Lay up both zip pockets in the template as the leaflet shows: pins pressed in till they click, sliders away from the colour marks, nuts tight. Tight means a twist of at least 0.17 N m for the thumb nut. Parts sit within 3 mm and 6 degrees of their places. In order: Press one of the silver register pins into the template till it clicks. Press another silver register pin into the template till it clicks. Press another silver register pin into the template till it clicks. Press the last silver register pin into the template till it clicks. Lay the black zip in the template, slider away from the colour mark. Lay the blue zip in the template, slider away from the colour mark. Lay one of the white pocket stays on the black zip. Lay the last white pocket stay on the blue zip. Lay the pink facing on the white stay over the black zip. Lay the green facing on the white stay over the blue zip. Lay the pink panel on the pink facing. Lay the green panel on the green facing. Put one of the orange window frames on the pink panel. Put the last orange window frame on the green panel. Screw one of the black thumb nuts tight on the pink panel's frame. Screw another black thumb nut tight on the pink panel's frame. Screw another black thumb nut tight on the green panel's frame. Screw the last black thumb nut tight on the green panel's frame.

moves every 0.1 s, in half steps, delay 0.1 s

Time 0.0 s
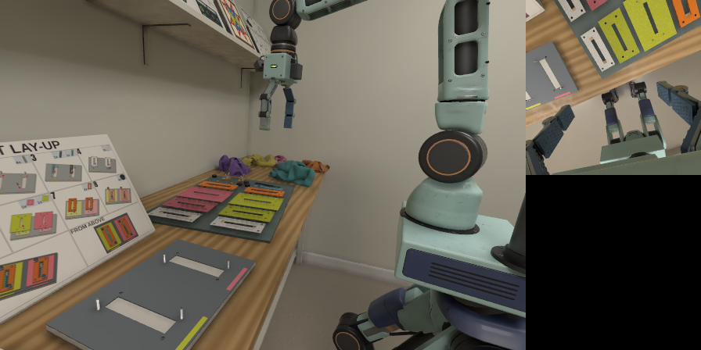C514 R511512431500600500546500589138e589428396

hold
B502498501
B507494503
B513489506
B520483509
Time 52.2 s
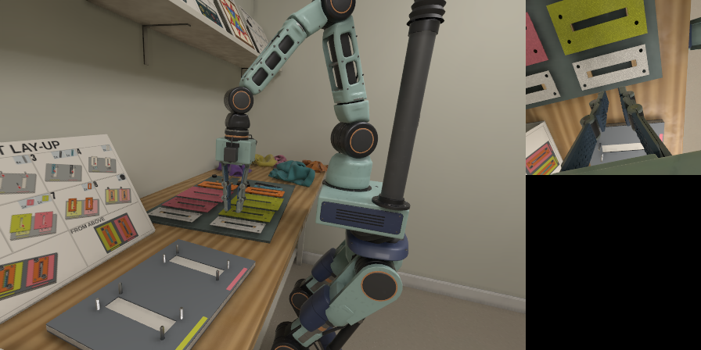C514 R484565426500600500598500479022e541431445

R501500504500502500500
R506500538500516500500
R513500576500530500500
R516500592500536500500
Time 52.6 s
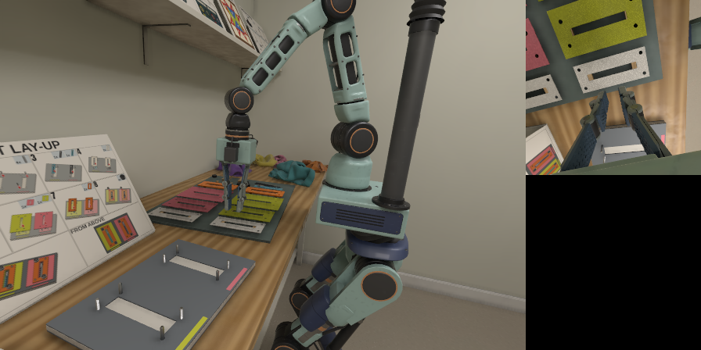C514 R484565429500600500596500473022e541431446

R516500592500536500500
R517500589502536499500
R522500590502536499500
R522500592502536499500
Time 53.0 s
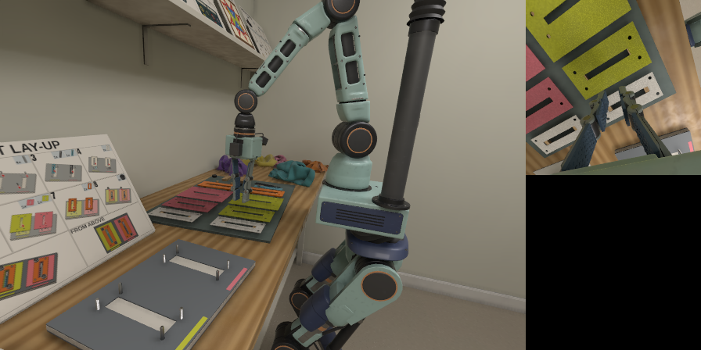C514 R488565449500600500585500448022e546429451

R522500592502536499500
R522500592502538499500
R524500589502536499500
R526500588502536499500
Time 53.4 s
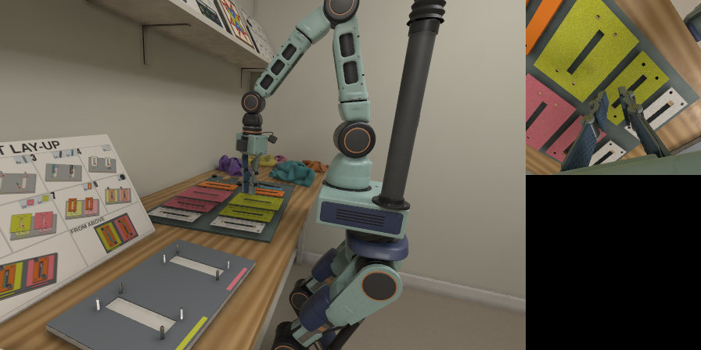C514 R493565469500600499567500426022e548429455

R528500590502536499500
R528500590502536499500
R528500590502538499500
R529500587502536499500
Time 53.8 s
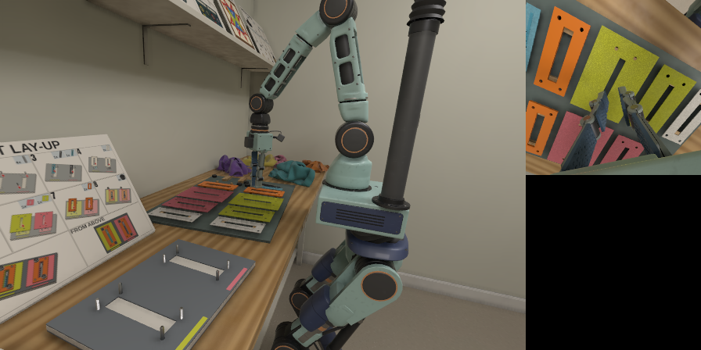C514 R499565489500600499544500410022e548429459

R531500587502536499500
R534500588502536499500
R533502586502536499500
R533502586502538499500
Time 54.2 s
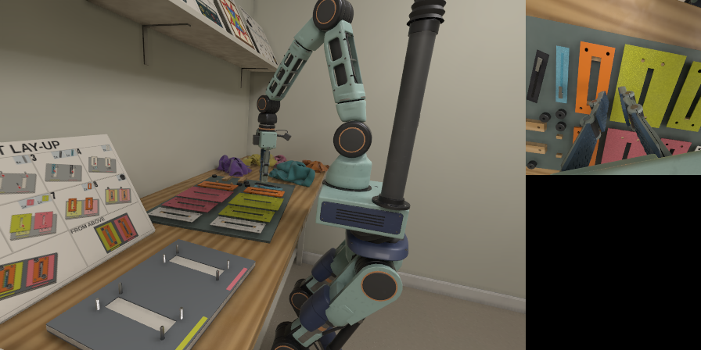C514 R506565508500600500517500402022e545431464

R531500587502536499500
R531500587502536499500
R533502586500536500500
R532510582500536500500e482520548
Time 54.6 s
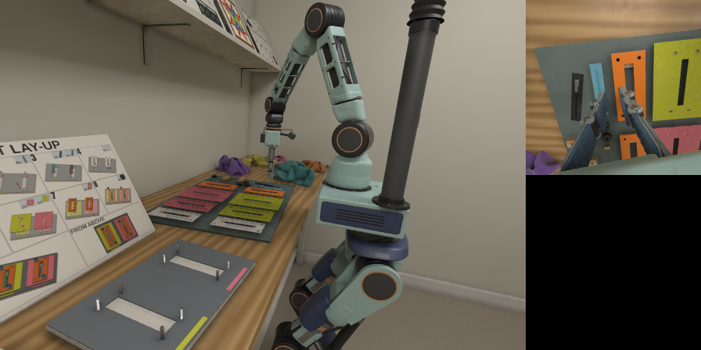C514 R513565527500600500489500401022e541434472

R529520575502536499500
R519532551502536499500
R510538522502534499500
R504526505502520499500
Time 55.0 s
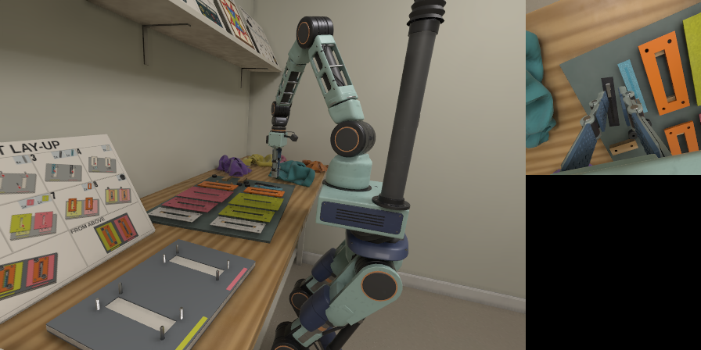C514 R519569543500600499462499408022e536439482

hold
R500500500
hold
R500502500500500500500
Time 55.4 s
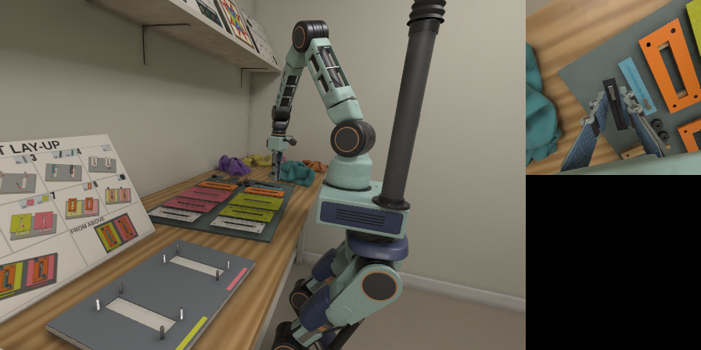C514 R519573543500600500454500411022e534440484

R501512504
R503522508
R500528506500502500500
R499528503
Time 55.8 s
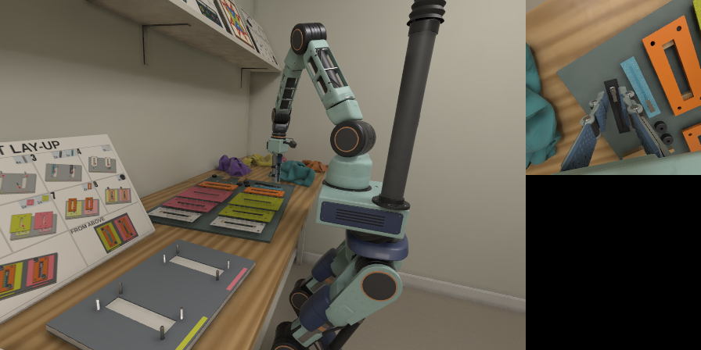C514 R520576544500600500453500412022e533442486

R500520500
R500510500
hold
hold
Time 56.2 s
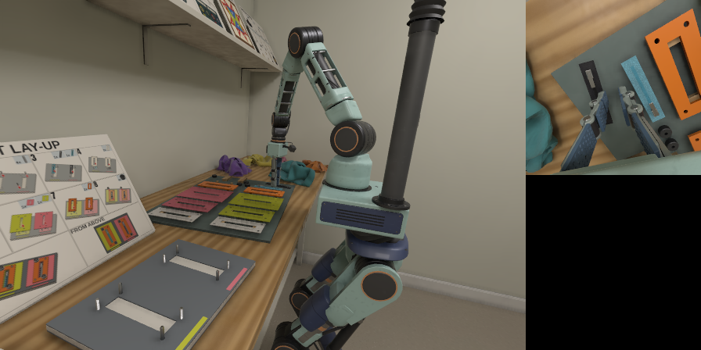C514 R519579545500600500453500412022e531444488

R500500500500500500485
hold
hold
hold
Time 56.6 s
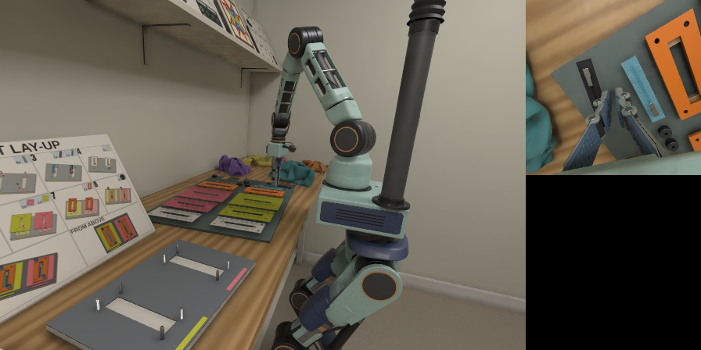C514 R519580545500600500453500412004e531444488

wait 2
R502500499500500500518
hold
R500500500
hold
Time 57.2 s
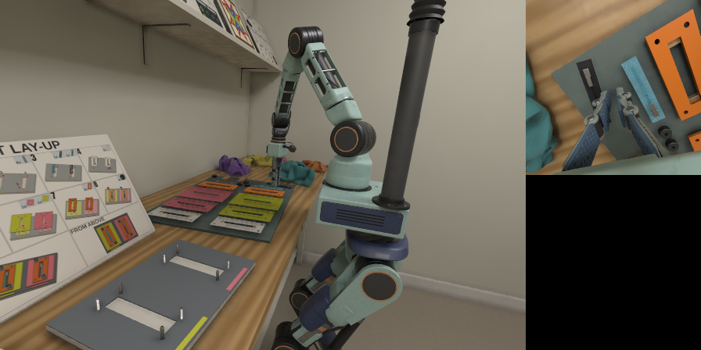C514 R520580544500600500453500412019e531444488

hold
hold
R500492500
R500480500
R500464500
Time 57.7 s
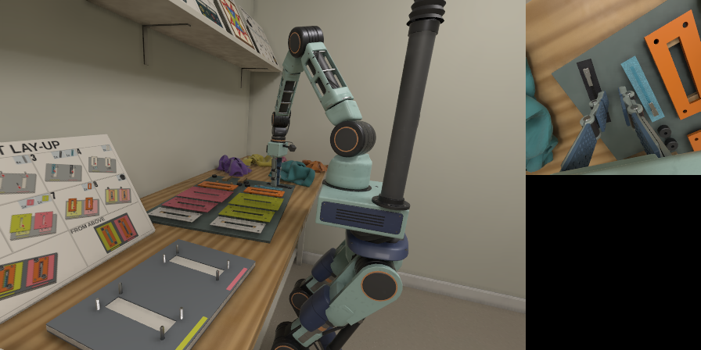C514 R520578544500600500453500412022e531444488

R500450500
R500454500
R501474502
R498500501
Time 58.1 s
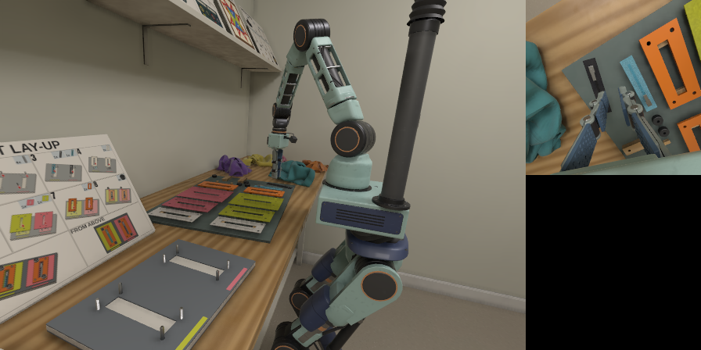C514 R520569544500600500453500412022e535440483

R500522500
R500528500
hold
hold
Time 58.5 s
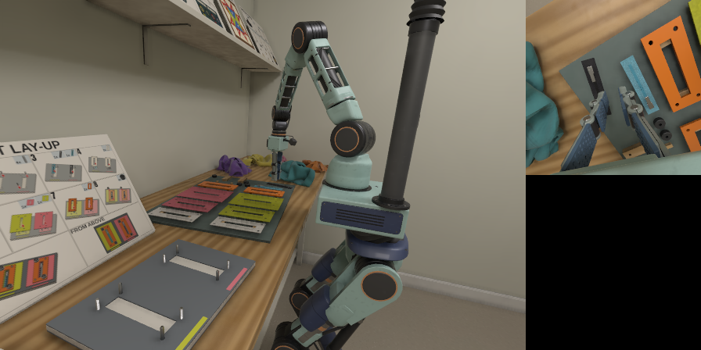C514 R520573545500600500453500412022e533441485

hold
hold
R515502501
R533502504
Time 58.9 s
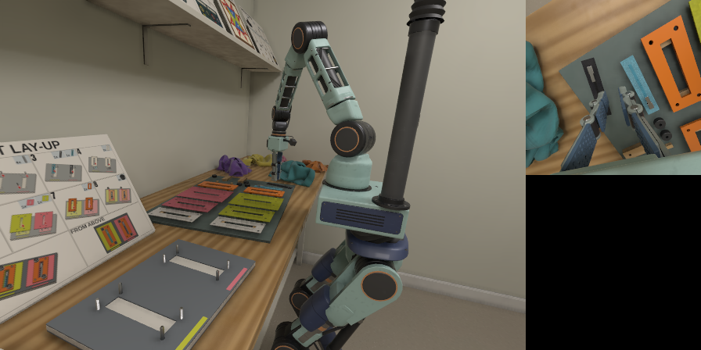C514 R520573545500600500453500412022e533441485

R546504506
R551504506
R546504506
R537504504
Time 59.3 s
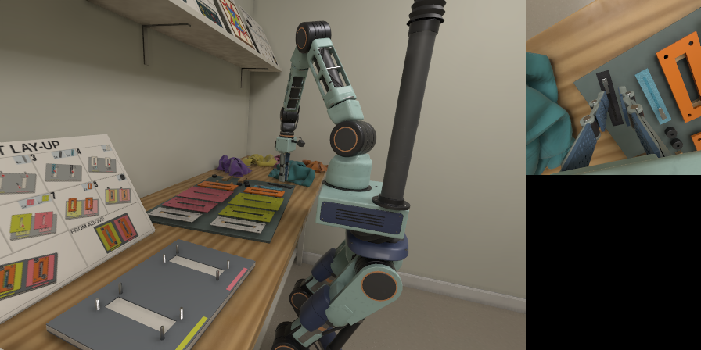C514 R530574546500600500453500412022e537440486

R520502502
hold
hold
hold
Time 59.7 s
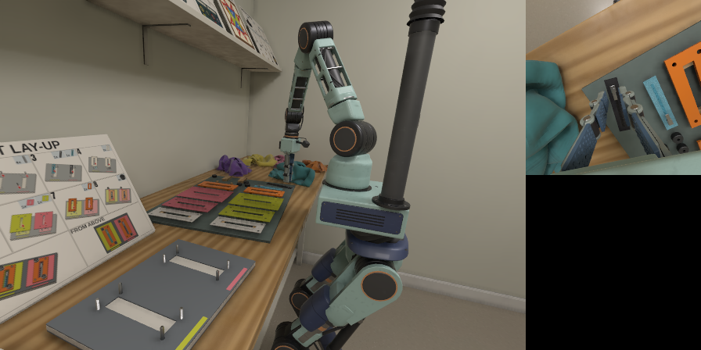C514 R534574546500600500453500412022e539440487

R500516500
R500532500
R500532500
R499524498
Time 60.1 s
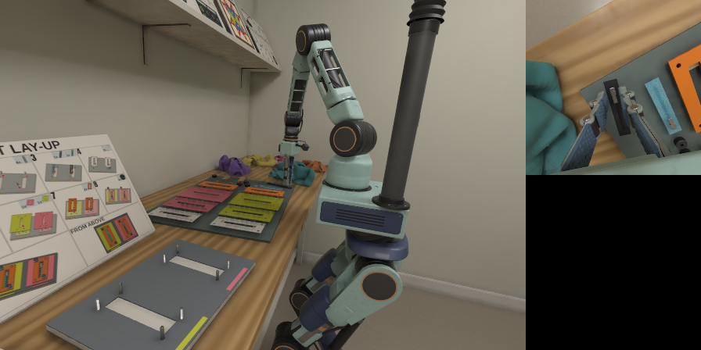C514 R533578546500600500453500412022e537442489

R500516500
R500510500
hold
hold
R500504500500502500490
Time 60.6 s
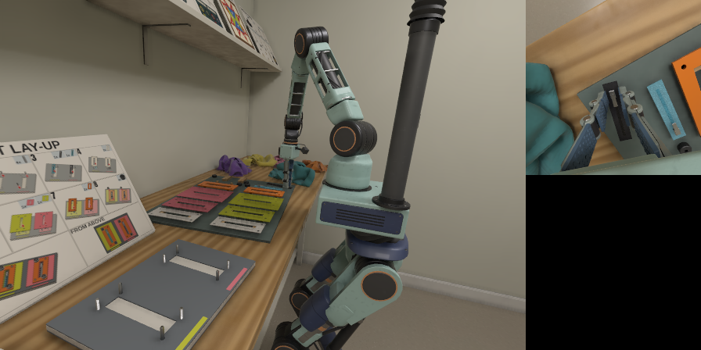C514 R533581546500600500453500412022e536443492

R500504500500502500490
R500504500500500500490
R500504500500500500490
hold
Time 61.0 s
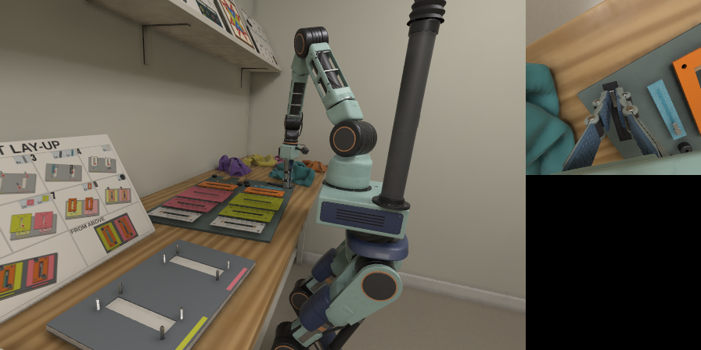C514 R533581546500600500452500412011e536443492

hold
hold
hold
R499488498
R499472498500496500500
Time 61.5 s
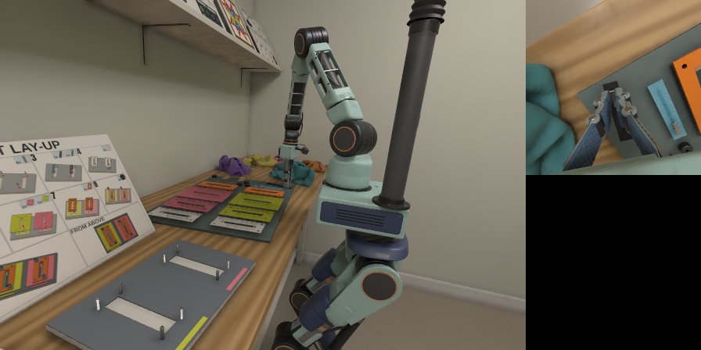C514 R534581546500600500452500412009e536443492

R497454499500484500500
R496444495500470500500
R486444477500464500500
R475450456500464500500
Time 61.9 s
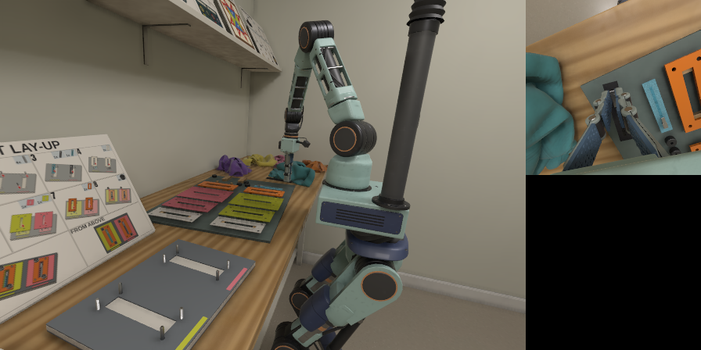C514 R533572545500600500463500407009e540439486

R466468442499464498500
R462488437499464498500
R459498436500464500500
R460500431498464501500
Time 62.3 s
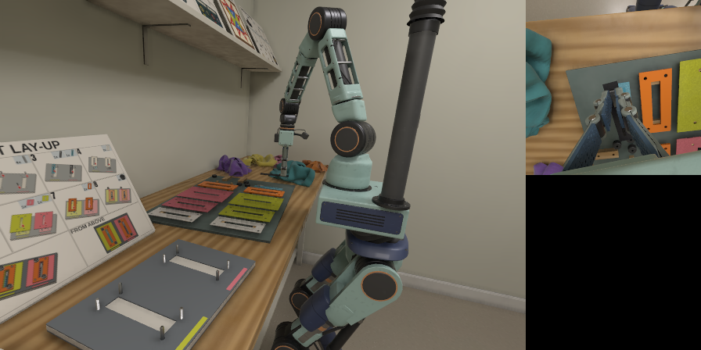C514 R526565534500600501491501400009e545433475

R460500431498464501500
R460500431498464501500
R460500431500462500500
R458500432500462500500
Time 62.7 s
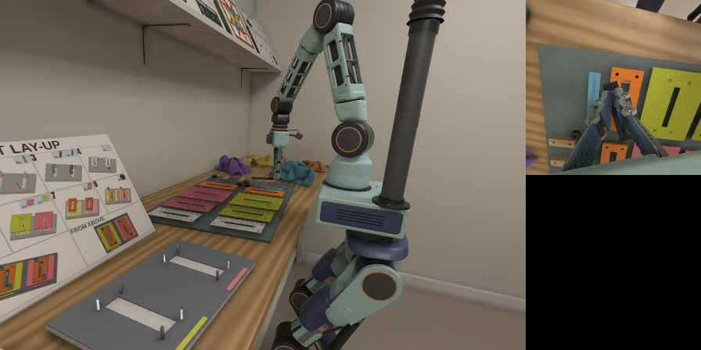C514 R517565518500600500519500402009e548431468

R460500431498464501500
R461500429498464501500
R461500429498464501500
R461500429498464501500
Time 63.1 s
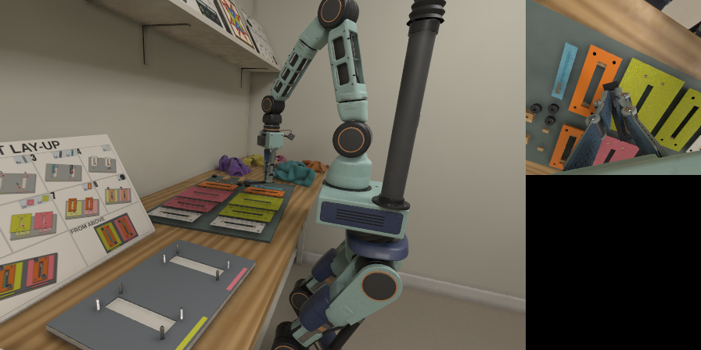C514 R509565503500600501546501411009e549429462

R464498430498464501500
R464498430498464501500
R466500429498464501500
R465502427498464501500
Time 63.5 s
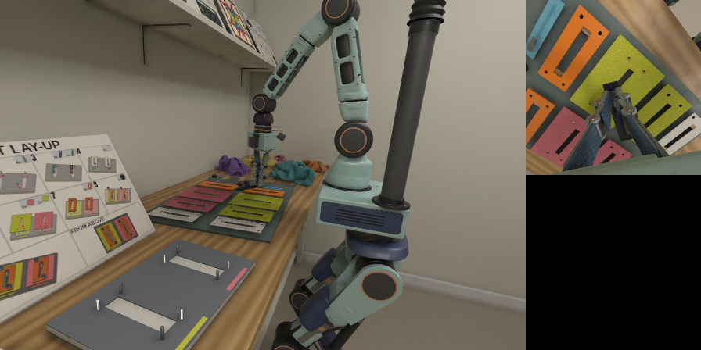C514 R500565488500600500569500428009e550429459

R466500425498462501500
R467500427498464501500
R467500427498464501500
R469500426500462500500
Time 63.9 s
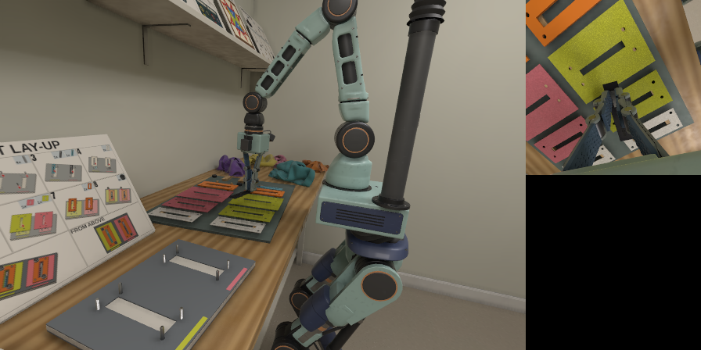C514 R493565472500600500586500450009e548429455

R471500425500464500500
R471500425498464501500
R470500424498462501500
R471500425498464501500e477506495
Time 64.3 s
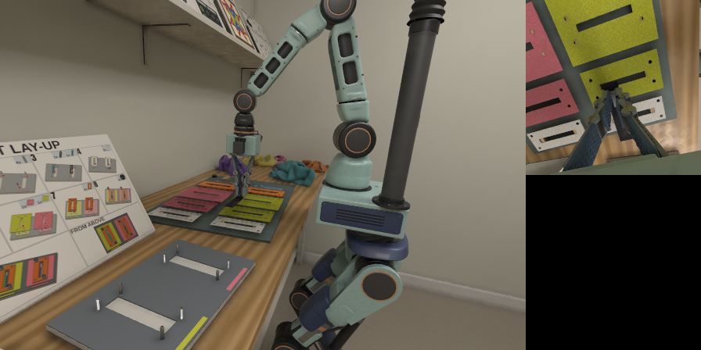C514 R486565455500600501597500476009e544430452

R470500424498464501500
R473500425498464501500
R473500425498464501500
R473500427498464501500
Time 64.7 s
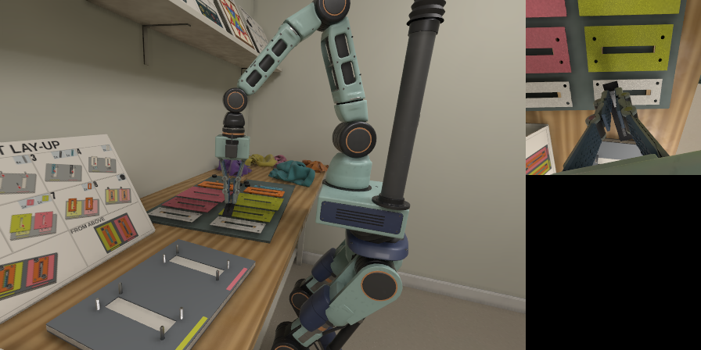C514 R480565439500600501600500504009e539432450

R473500425498464501500
R473500425498464501500
R473500427498464501500
R473500427498464501500
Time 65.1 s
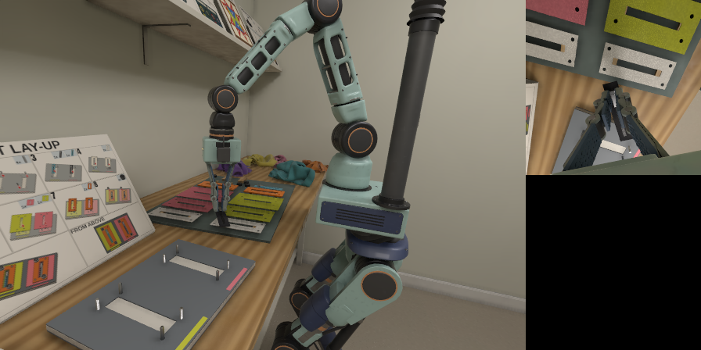C514 R474565422500600500595500532009e532434446

R473500425500462500500
R471500425500464500500
R471500425498464501500
R473502427498464501500
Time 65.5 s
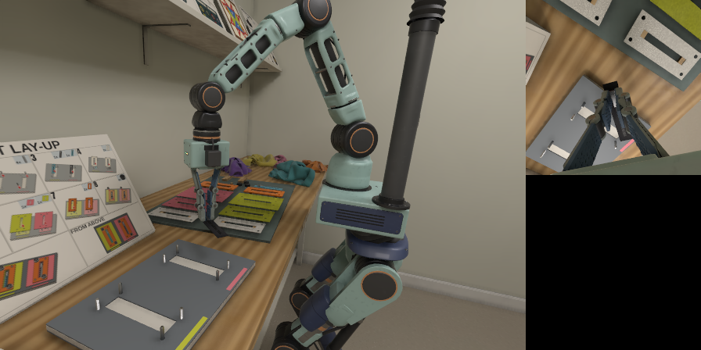C514 R467565406501600501582499557009e524439441

R473506427499462503500
R475514431499464503500
R479534444498464501500
R484552459498464501500
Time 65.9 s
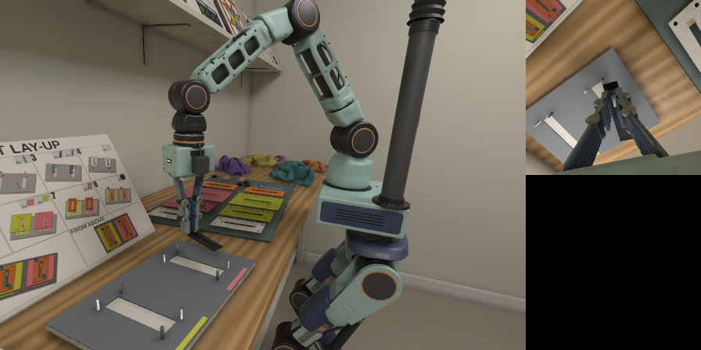C514 R461566390500600500563500578009e516445435

R490552478498464501500e464534493
R497540491499466503500e473524503
R500522500499478503500
hold
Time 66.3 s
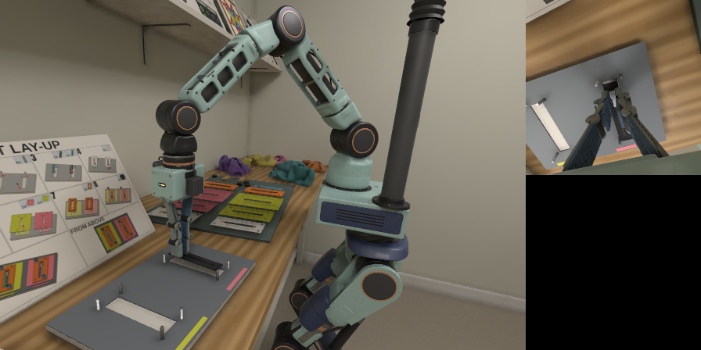C514 R459577384500600500539500592009e508453433

R500500500500500500500
hold
hold
R501504502
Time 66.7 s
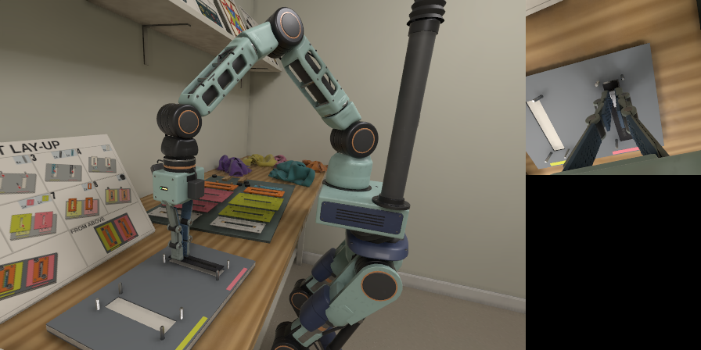C514 R459578384500600500536500593009e507453433

R501510502500502500500
R500510500
R502506499
R500504500
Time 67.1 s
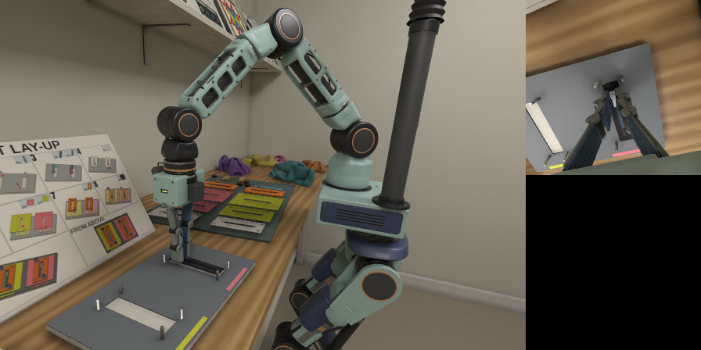C514 R459579384500600500537500593009e507454432

hold
hold
R501500497
R502502499
